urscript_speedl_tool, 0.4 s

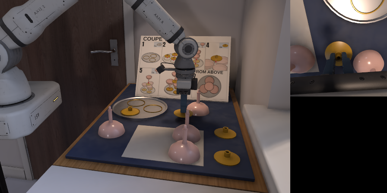R 135 361 829, 0 100 0, 20 0 98, 15. Camera 422, -1 35 94, 100 2 0

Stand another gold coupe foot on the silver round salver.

speedl(in_tool([0.190, 0.113, -0.010, 0.00, 0.00, 0.00]), a=5)
rq_move(229)
